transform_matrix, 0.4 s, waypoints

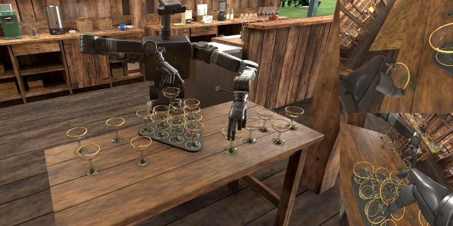R 382 -7 985, 1 -1 -100, 52 86 0, 96, tips 15 -12 123, 24 106 124, 6 106 125, -10 40 63, -21 39 58. L 649 245 850, 0 0 -100, -91 42 0, 80, tips 15 -3 125, 24 -100 126, 6 -96 126, -10 -40 60, -21 -40 54. Base. Camera 1598 -119 1423, -90 8 -43, 9 100 -2
right matrix: -0.856 0.517 0.014 0.382 0.517 0.856 -0.005 -0.007 -0.015 0.003 -1.000 0.985; gripper: 0.096; thumb: 0.015 -0.012 0.123; index: 0.024 0.106 0.124; middle: 0.006 0.106 0.125; ring: -0.010 0.040 0.063; little: -0.021 0.039 0.058
left matrix: -0.416 -0.909 -0.002 0.649 -0.909 0.416 0.003 0.245 -0.001 0.003 -1.000 0.850; gripper: 0.080; thumb: 0.015 -0.003 0.125; index: 0.024 -0.100 0.126; middle: 0.006 -0.096 0.126; ring: -0.010 -0.040 0.060; little: -0.021 -0.040 0.054
base: 0.000 0.000 0.000

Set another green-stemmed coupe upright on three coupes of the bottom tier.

right matrix: -0.785 0.619 0.012 0.437 0.619 0.785 -0.001 -0.038 -0.010 0.007 -1.000 0.985; thumb: 0.015 -0.013 0.123; index: 0.024 0.105 0.125; ring: -0.010 0.040 0.066; little: -0.021 0.040 0.059
left matrix: -0.461 -0.888 -0.002 0.629 -0.888 0.461 0.002 0.228 -0.001 0.003 -1.000 0.908; gripper: 0.066; thumb: 0.018 -0.043 0.121; index: 0.022 -0.079 0.129; middle: 0.006 -0.074 0.123; ring: -0.010 -0.042 0.056; little: -0.021 -0.041 0.052
